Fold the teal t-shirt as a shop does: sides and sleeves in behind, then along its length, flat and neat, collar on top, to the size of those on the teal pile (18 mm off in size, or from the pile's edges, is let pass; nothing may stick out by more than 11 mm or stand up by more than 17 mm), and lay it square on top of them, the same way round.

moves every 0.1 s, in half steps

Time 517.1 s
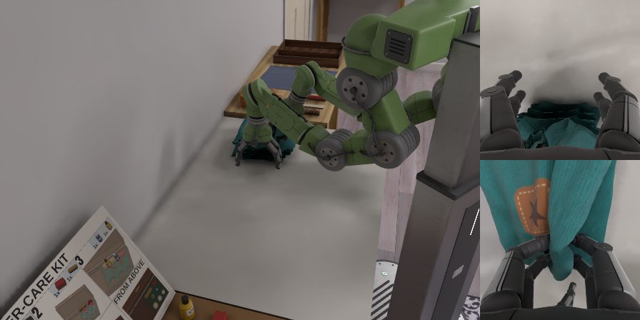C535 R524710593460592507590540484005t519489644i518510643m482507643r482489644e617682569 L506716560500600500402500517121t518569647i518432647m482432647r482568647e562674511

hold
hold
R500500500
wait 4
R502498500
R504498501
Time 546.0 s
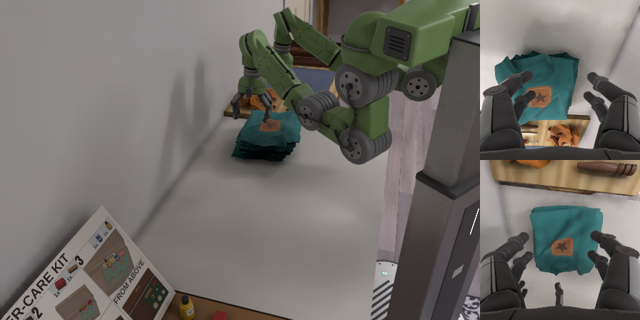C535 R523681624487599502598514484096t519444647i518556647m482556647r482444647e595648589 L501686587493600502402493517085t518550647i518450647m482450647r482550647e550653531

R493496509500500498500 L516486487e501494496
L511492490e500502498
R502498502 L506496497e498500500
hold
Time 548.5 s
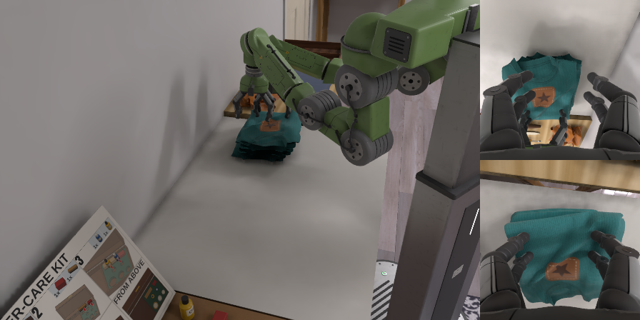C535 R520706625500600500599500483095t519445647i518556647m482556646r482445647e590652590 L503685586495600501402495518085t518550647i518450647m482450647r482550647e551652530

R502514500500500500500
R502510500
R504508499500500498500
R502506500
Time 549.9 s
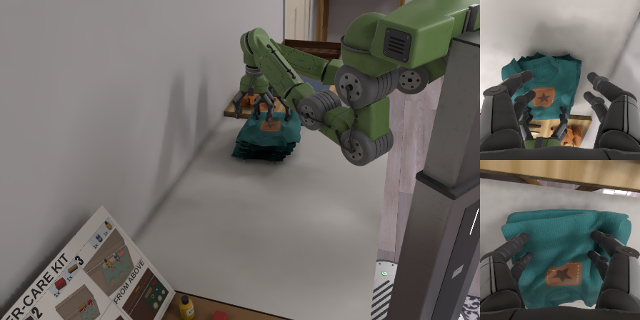C535 R520708625501600500598499483095t518444646i518556646m482556647r482444646e589652590 L503685586495600501402495518085t518550647i518450647m482450647r482550647e551652530

R500498502500502500500
R498500502500504500500t500500501r500500501
R498500502500504502500
R498498502500504502500t501500501r500499501
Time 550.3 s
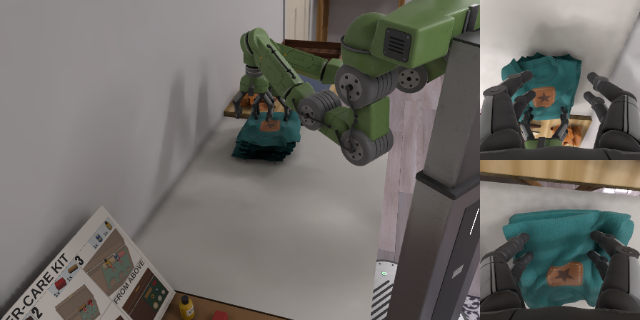C535 R519709625500600500598500480095t518444647i518556646m482555647r482445647e588651591 L503685586495600501402495518085t518550647i518450647m482450647r482550647e551652530

R498498502500504500500
R497498505500504500500t501500500
R496500503500506500500
R496498503500506500500
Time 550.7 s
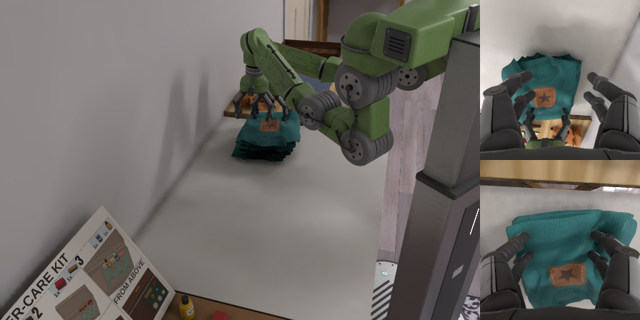C535 R518708626501600500597499476095t519445647i518555646m482555647r482445647e587650592 L503685586495600501402495518085t518550647i518450647m482450647r482550647e551652530

R498498502500504500500
R499498504500504502500
R499500504500504502500
R498500502500504500500r500498499
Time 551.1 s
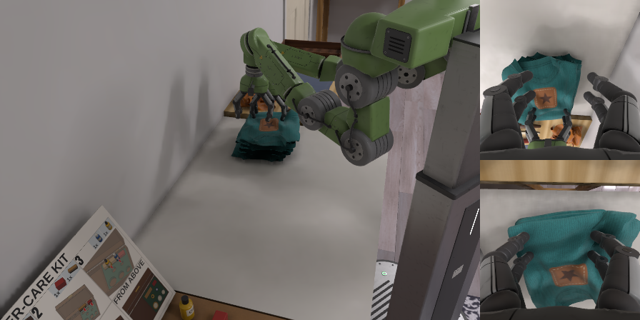C535 R517708627500600500596500474095t519445647i518555646m482555647r482445647e586649592 L503685586495600501402495518085t518550647i518450647m482450647r482550647e551652530

R500498502
Rm500500499
hold
hold
hold
Rm500500501
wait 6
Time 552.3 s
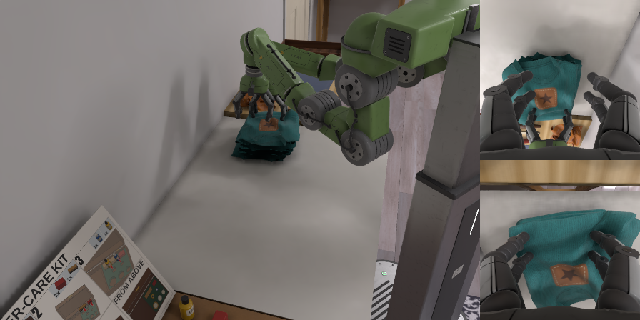C535 R517708627501600500596499473095t519445647i518555646m482556647r482444646e586648592 L503685586495600501402495518085t518550647i518450647m482450647r482550647e551652530

R502496500
R502492500
R504488497r500499500
R504486497
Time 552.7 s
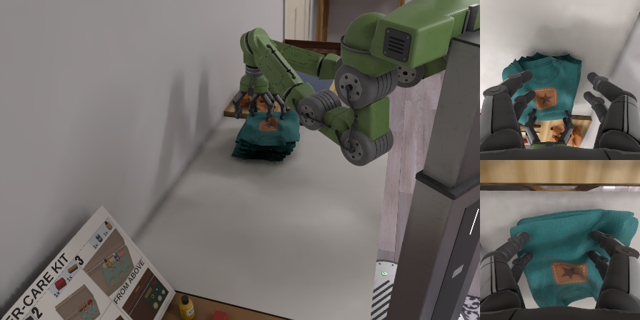C535 R517707627501600500596499473095t519445647i518555647m482556647r482444646e585647592 L503685586495600501402495518085t518550647i518450647m482450647r482550647e551652530

R504484499
R504482499t500502500i500498500m500498500r500503500
R506484499500502500500t500505500i500492501m500493501r500509501
R506484499t500515500i500478500m500479500r500522500
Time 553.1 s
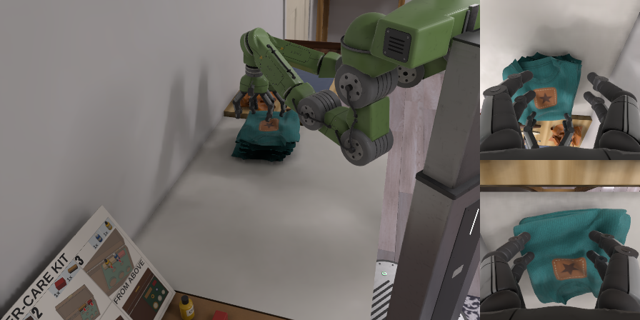C535 R517704627501600500596499472087t519448647i518551647m482552647r482449647e585646592 L503685586495600501402495518085t518550647i518450647m482450647r482550647e551652530

R506482497t499500500i500498500m500499500r500502500
R506482497t500501500i500496500m500496500r500505500
R510484498501498504500i500507499m500506499r500493499
R518482497503496508500t500499499i500501499m500500499r500499499
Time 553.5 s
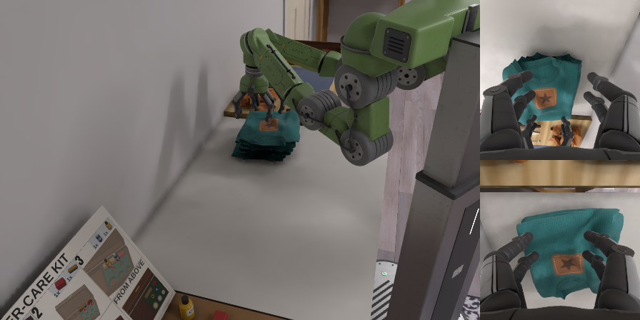C535 R518700627499600501596502473079t519451647i518546647m482547647r482454647e587646592 L503685586495600501402495518085t518550647i518450647m482450647r482550647e551652530

R529480494503496510500t500500499r500499500
R537478492502498510500t500505500i500490500m500492500r500510500
R541480492502498510500t500504500i500498500m500498500r500502500
R543484493501496508500t500508500i500491500m500491500r500509500
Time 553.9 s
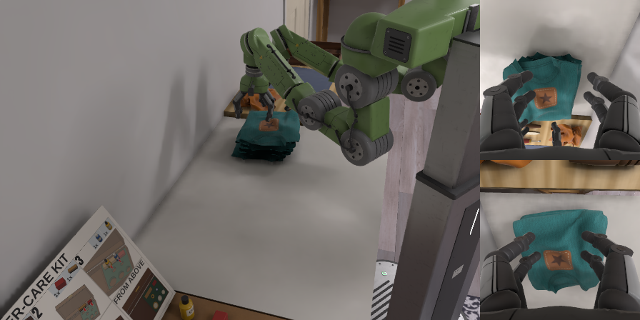C535 R525696626490599503596510476071t519454647i518542646m482543647r482458646e595655589 L503685586495600501402495518085t518550647i518450647m482450647r482550647e551652530

R545488491501496508500t500517499i500479497m500478497r500521497
R543492491501496508500t500503500i500499500m500498500r500501500
R540498494501496508500t500499500
R536500495501496508500t500498500i500507501m500507501r500493501
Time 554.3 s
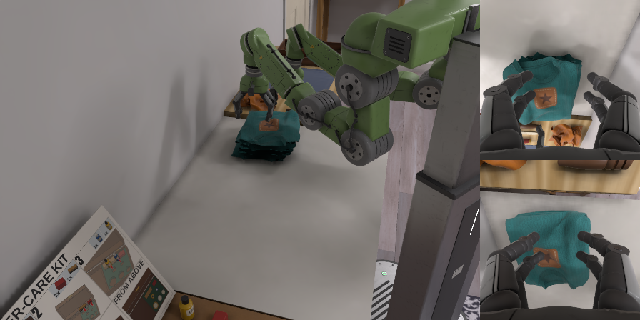C535 R534695624483599504596517479061t519460646i518537646m482538647r482462646e605662586 L503685586495600501402495518085t518550647i518450647m482450647r482550647e551652530

R533502493501496506500t500501500i500503500m500503500r500497500
R531504493501498506500t500503500i500499500m500498500r500502500
R530506495501498506500t500503500i500495500m500495500r500505500
R528506496501498506500t500508499i500486498m500486498r500514498
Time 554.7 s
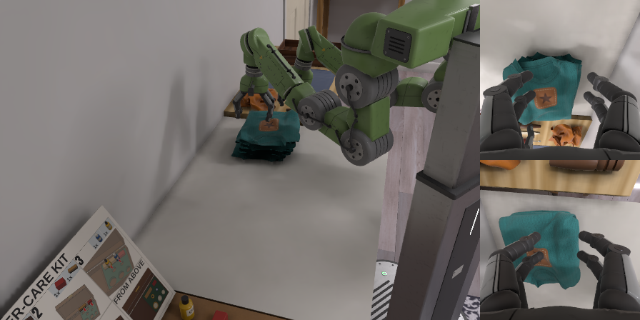C535 R540696623478598504596522481056t519464646i518536646m482536647r482464646e612667584 L503685586495600501402495518085t518550647i518450647m482450647r482550647e551652530

R526508496503498506500t500501500i500499500m500499500r500501500
R524508496503498504500t500509499i500488498m500488498r500512498
R522508497501498504500t500500501i500503501m500503501r500497501
R519506495501498504500
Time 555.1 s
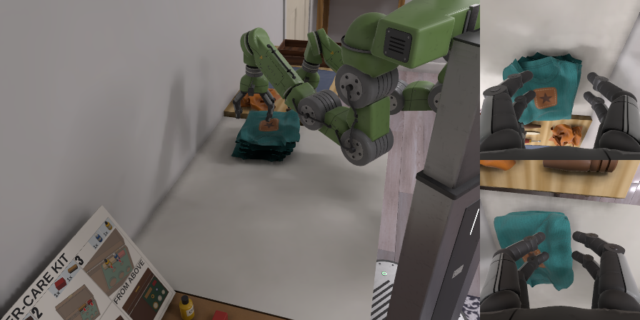C535 R544698623475597505595526483043t519469646i518528646m482529646r482472646e617671582 L503685586495600501402495518085t518550647i518450647m482450647r482550647e551652530

R514504496m500505501
hold
hold
hold
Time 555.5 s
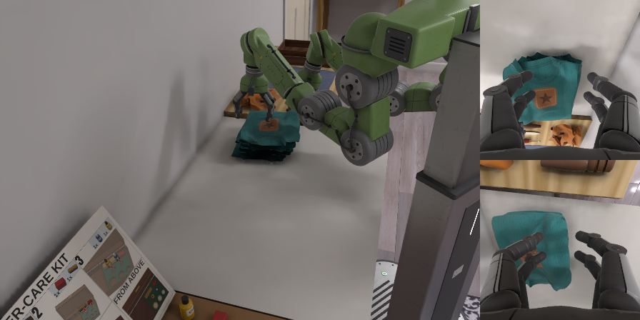C535 R545698622474596505595526483049t519467647i518532646m482532647r482468646e619672581 L503685586495600501402495518085t518550647i518450647m482450647r482550647e551652530

L499502494502500500500t500506500i500494500m500494500r500506500
L496506488504500497500t500511500i500489500m500488500r500512500
L496510484504500497500t500515500i500484500m500484500r500516500
L496514484504500497500t500516500i500482500m500482500r500518500
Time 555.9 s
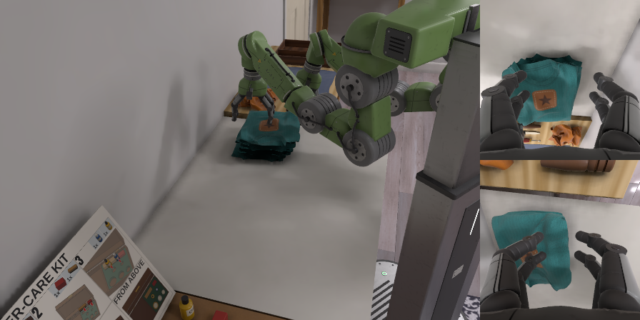C535 R545698622474596505595526483049t519467647i518532646m482532647r482468646e619672581 L502687584496600503402496517111t518563647i518437647m482437647r482563647e550654528

L495516483504498497500t500515499i500486499m500486499r500513499
L495518479505500495500t500508499
L492520477505500495500
L494522477505500495500r500501500
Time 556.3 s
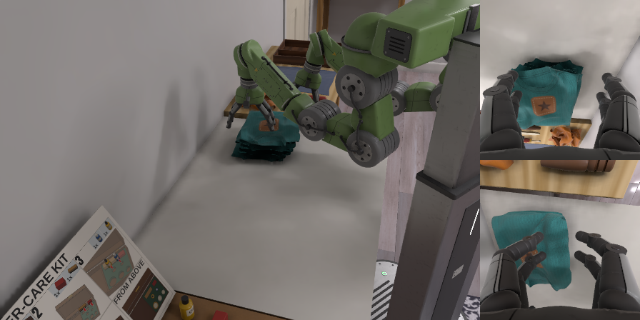C535 R545698622474596505595526483049t519467647i518532646m482532647r482468646e619672581 L500692579500600507401498517126t518574646i518426646m482426646r482573647e550658525

L494524477506500497500
L496526476506500497500
L500528472508500497500
L503532467510500498500
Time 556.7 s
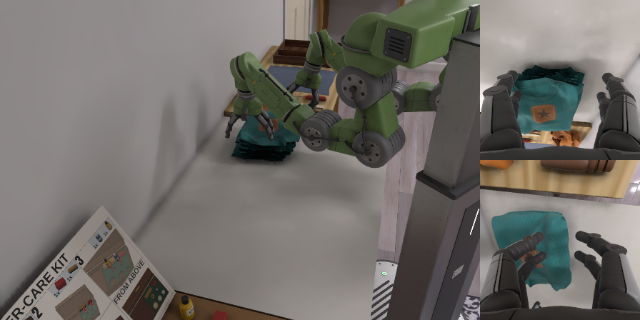C535 R545698622474596505595526483049t519467647i518532646m482532647r482468646e619672581 L499698574502599513401500517126t518574646i518426646m482426646r482574647e552664520

L509536466510500498500
L515536465510500498500
L518534469508500499500
L520532475508500499500
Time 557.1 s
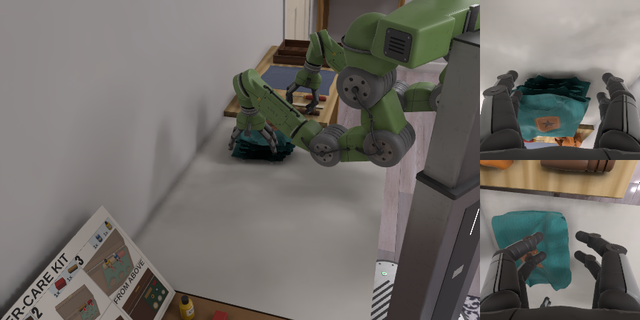C535 R545698622474596505595526483049t519467647i518532646m482532647r482468646e619672581 L502706567503598520401499517126t518574646i518426646m482426646r482574647e557672513

L522530483508500499500
L523526490508500499500
L521522493506500497500
L521520493506500497500
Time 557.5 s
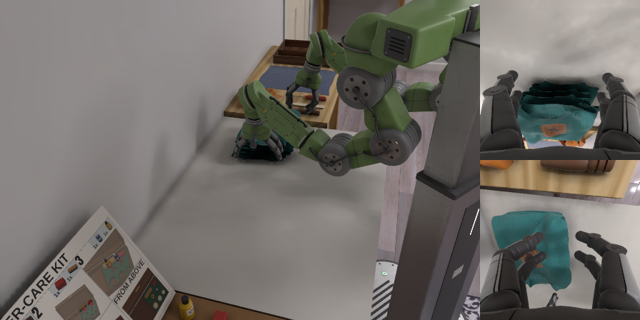C535 R545698622474596505595526483049t519467647i518532646m482532647r482468646e619672581 L507711565504597525401500517126t518574646i518426646m482426646r482574647e563677508

L521518493506500499500
L521516491506500499500
L519512493506500499500
L517510495504500499500
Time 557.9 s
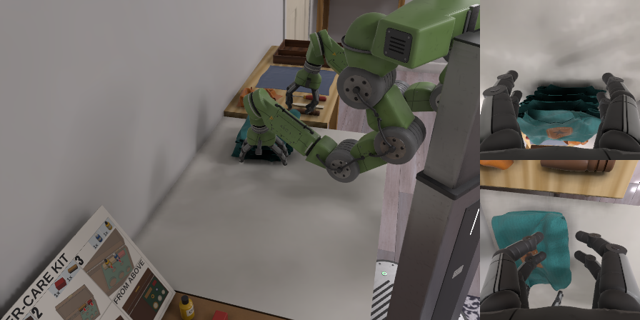C535 R545698622474596505595526483049t519467647i518532646m482532647r482468646e619672581 L511715564505595529401500517126t518574646i518426646m482426646r482574647e568680505

L516508496504500499500
L514506496
L508502497
hold
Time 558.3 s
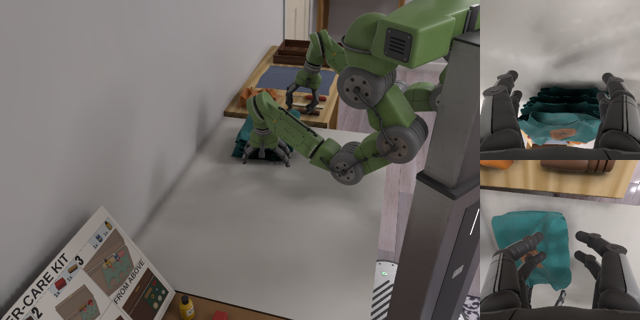C535 R545698622474596505595526483049t519467647i518532646m482532647r482468646e619672581 L513716563505595531401500517126t518574646i518426646m482426646r482574647e570681503

hold
R498500500t500497500i500503500m500503500r500497500
R494500503500500498500
R492498501t500495500i500506500m500506500r500494500
R492498501500500498500t500498500i500503500m500502500r500497500
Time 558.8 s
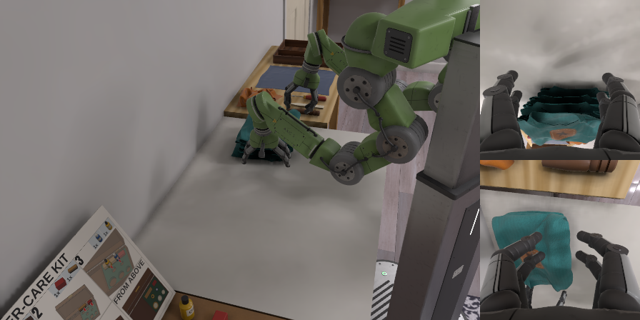C535 R544698623475597505595525483054t519464647i518535646m482535647r482465646e617671582 L512716563505595531401500517126t518574646i518426646m482426646r482574647e570681503

R490498502500500498500t500494500i500506500m500506500r500494500
R488498504500500498500t500498500i500502500m500502500r500497500
R486498504500500498500t500494500i500507500m500507500r500493500
R486498502499500496500t500498500i500503500m500503500r500498500
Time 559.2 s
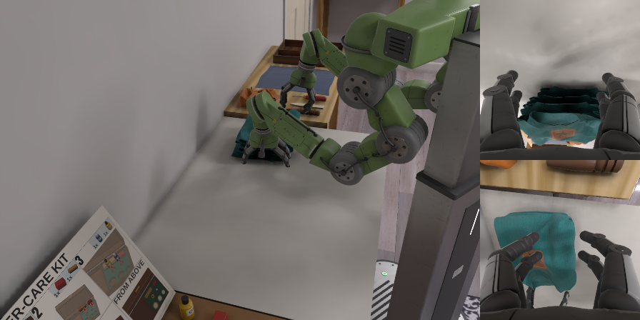C535 R541698623477597505596523483063t519460647i518540646m482540647r482460646e614670583 L512716563505595531401500517126t518574646i518426646m482426646r482574647e570681503

R486498502499500496500t500493500i500507500m500507500r500493500
R486498502499500496500t500498500i500502500m500502500r500498500
R484498502499500496500t500493500i500507500m500507500r500493500
R484498502499500496500t500498500i500503500m500503500r500497500
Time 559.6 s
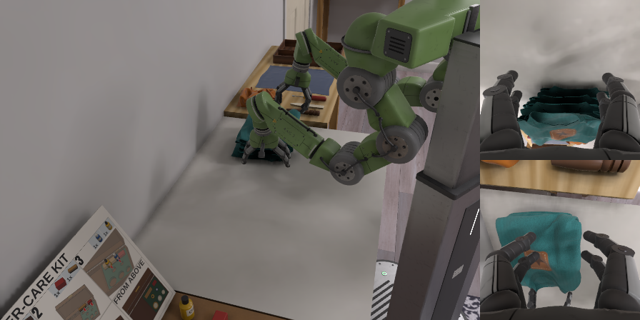C535 R537698624481598504597519483074t519455647i518545647m482545647r482455647e610667585 L512716563505595531401500517126t518574646i518426646m482426646r482574647e570681503

R484498504499498496500t500493500i500508500m500508500r500492500
R484500504499498496500t500498500i500502500m500503500r500498500
R484498504499500496500t500493500i500507500m500507500r500493500
R486498502499500496500t500498500i500502500m500502500r500498500
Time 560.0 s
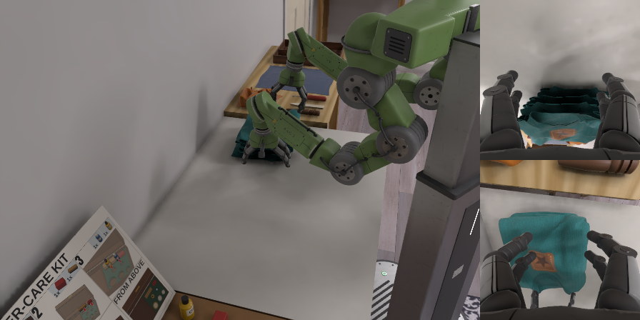C535 R533698625485599503597516483085t519449647i518551647m482551647r482450647e605663587 L512716563505595531401500517126t518574646i518426646m482426646r482574647e570681503

R486498502499500496500t500493500i500507500m500507500r500493500
R486500502499500496500t500499500i500501500m500501500r500499500
R486498504499500496500t500494500i500506500m500506500r500494500
R488500504499500494500t500499500i500501500m500501500r500499500
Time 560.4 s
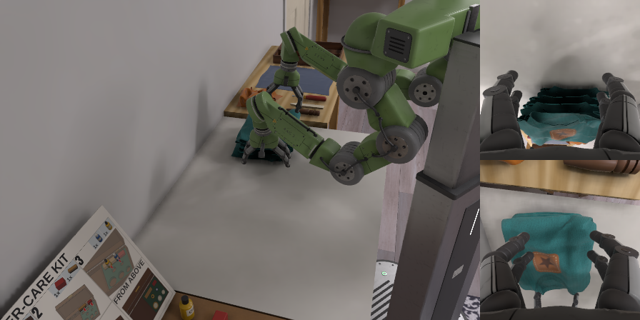C535 R530698626488599502598512483094t519445647i518555647m482555647r482445647e601660588 L512716563505595531401500517126t518574646i518426646m482426646r482574647e570681503

R488500502499500494500t500494500i500507500m500507500r500493500
R490498502499500496500t500499500i500502500m500502500r500498500
R492498503499500496500t500494500i500507500m500507500r500493500
R492500503499500496500t500498500i500501500m500501500r500498500
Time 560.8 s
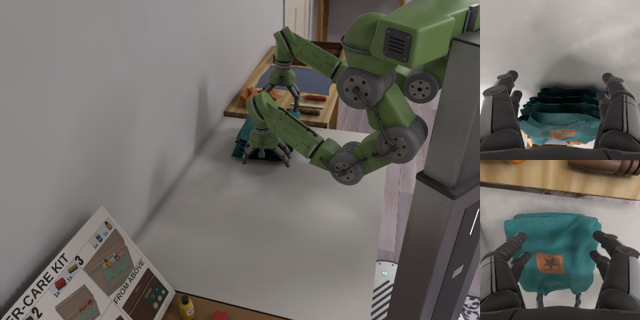C535 R527699627493600501598507483104t519440647i518560647m482560647r482440647e597656590 L512716563505595531401500517126t518574646i518426646m482426646r482574647e570681503

R492500501499500496500t500493500i500507500m500507500r500493500 L504500499
R494500501499500496500t500493500i500508500m500507500r500493500
R496502501
R498508500500500498500
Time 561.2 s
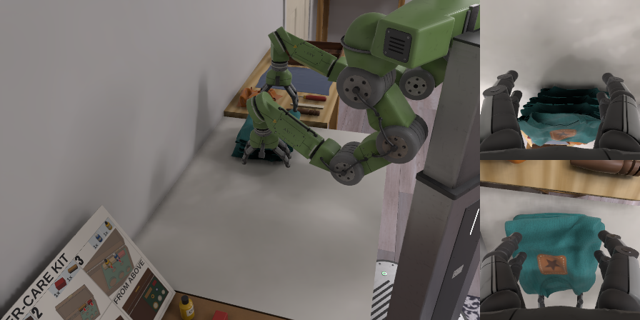C535 R525699627496600501598504483121t519432647i518569647m482568647r482432647e594653590 L513716563505595531401500517126t518574646i518426646m482426646r482574647e570681503

R496508501
R496512501
R498514500500500500500
R500514500
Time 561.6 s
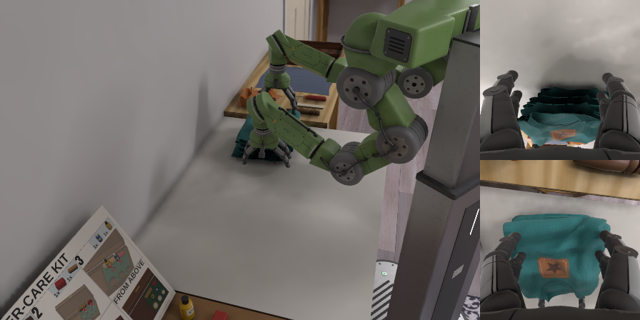C535 R524702627497600500599503483123t519431647i518570647m482569647r482431647e593653591 L513716563505595531401500517126t518574646i518426646m482426646r482574647e570681503

R500514500500500500500
R500516500500500498500
R500514500
R500512500
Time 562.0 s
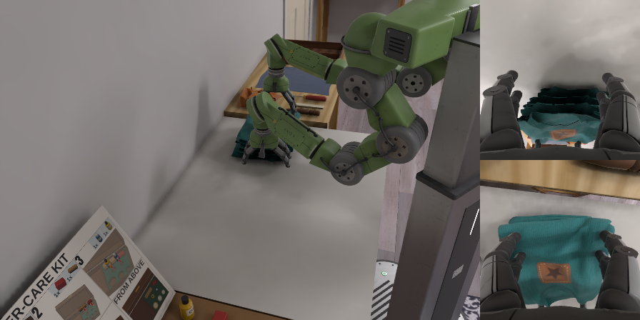C535 R523706628498600500599502483123t519431647i518570647m482569647r482431647e592654591 L513716563505595531401500517126t518574646i518426646m482426646r482574647e570681503

R502510500
R502510500500500500500i500499500
R502510500
R502506500
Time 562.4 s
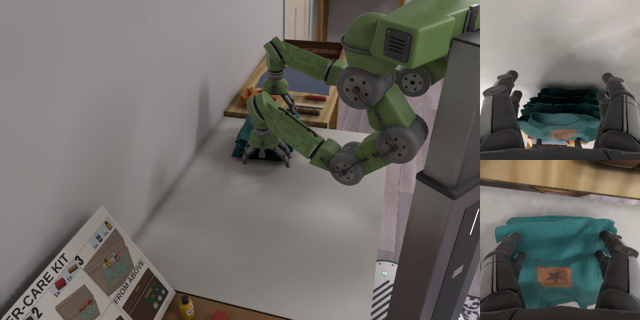C535 R523708628499600500599501483123t519431647i518570647m482569647r482431647e592654591 L513716563505595531401500517126t518574646i518426646m482426646r482574647e570681503

hold
R504502499i500498500m500500499 L502498500
hold
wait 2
R500500500i500498501
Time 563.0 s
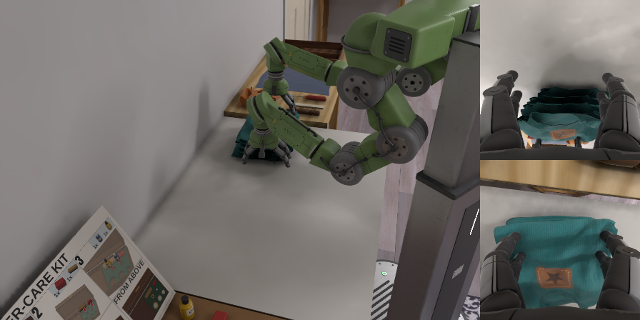C535 R523709628499600500599501483123t519431647i518570646m482569646r482431647e592655591 L513716563505595531401500517126t518574646i518426646m482426646r482574647e570681503

hold
R500500500i500497501
R498500502m500500501
R496500503
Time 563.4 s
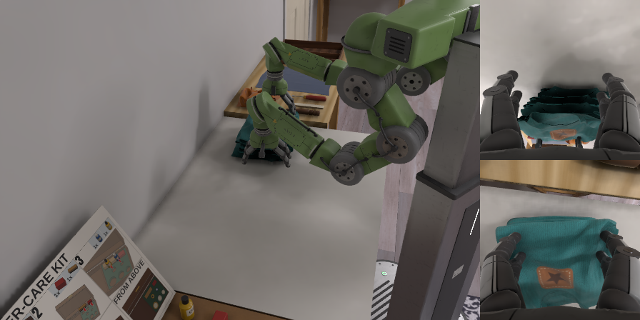C535 R522709628499600500599501483123t519431647i518570646m482571646r482431647e591654592 L513716563505595531401500517126t518574646i518426646m482426646r482574647e570681503

R496500501r500499499
R498500500i500496501
R498500500
R498500500m500497501
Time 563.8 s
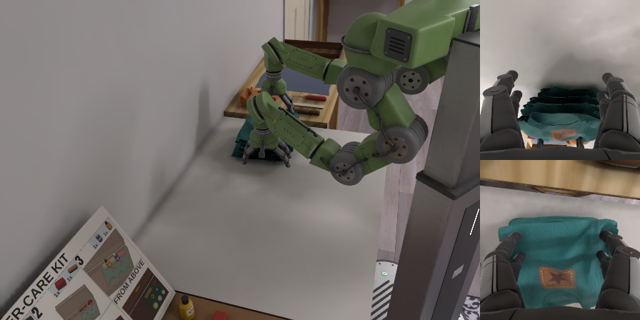C535 R521709628499600500599501483122t519431647i518570646m482571646r482431646e590653592 L513716563505595531401500517126t518574646i518426646m482426646r482574647e570681503

R498500500
R500496500i500497502
R502490500
R502486500m500497500r500499500
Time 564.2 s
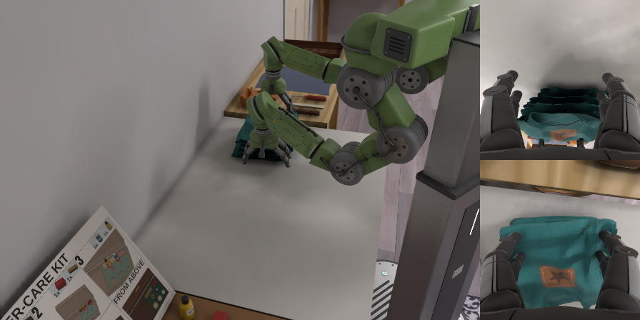C535 R521707628499600500599501483121t519431647i518568647m482570647r482430646e590652592 L513716563505595531401500517126t518574646i518426646m482426646r482574647e570681503

R502484500r500500501
R502480500m500500499
R504478499i500501499r500501500
R504478499i500502499m500502500
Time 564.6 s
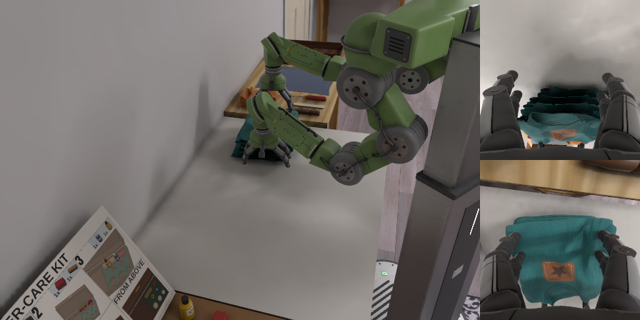C535 R521704628498600500599502483120t519431647i518567648m482568646r482431647e590651592 L513716563505595531401500517126t518574646i518426646m482426646r482574647e570681503

R504478497
R503476493
R504474485500500502500
R504472475501500504500
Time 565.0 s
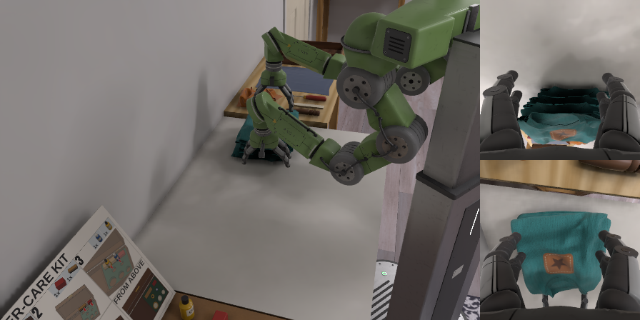C535 R521698626497600500599503483121t519431647i518569647m482570647r482431646e590649591 L513716563505595531401500517126t518574646i518426646m482426646r482574647e570681503

R505472465
R504478461500500502500
R504484461501500504500
R505490465
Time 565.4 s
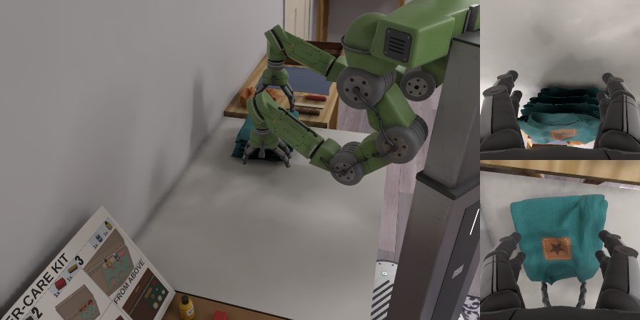C535 R521694618494600501598506483121t519431647i518569647m482570647r482431646e592652587 L513716563505595531401500517126t518574646i518426646m482426646r482574647e570681503

R503496469
R502498473
R503500477
R503498481
